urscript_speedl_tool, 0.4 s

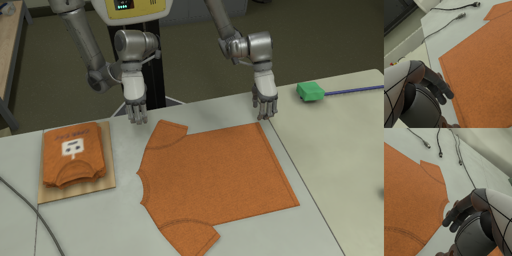R -165 750 682, 0 100 0, 10 0 -99, 43, tips 14 21 134, 25 80 135, 6 80 135, -11 80 131. L 242 793 737, 0 100 0, -28 0 96, 42, tips 14 -21 134, 25 -80 136, 6 -79 135, -11 -80 131. Base. Camera 905, 0 77 64, 100 0 0

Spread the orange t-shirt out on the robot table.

speedl(in_tool([0.086, -0.052, 0.071, -0.01, 0.00, 0.35]), a=5) # right
rq_move(180) # right
set_thumb([0.000, 0.020, -0.004]) # right
set_index([-0.001, -0.016, -0.001]) # right
set_middle([0.000, -0.011, -0.001]) # right
set_ring([0.000, -0.008, 0.000]) # right
speedl(in_tool([-0.009, 0.006, 0.055, -0.01, 0.01, 0.06]), a=5) # left
rq_move(180) # left
set_thumb([0.001, -0.018, -0.004]) # left
set_index([-0.001, 0.014, -0.002]) # left
set_middle([0.000, 0.008, 0.000]) # left
set_ring([0.000, 0.008, 0.000]) # left
set_base([0.000, 0.000, 0.000])
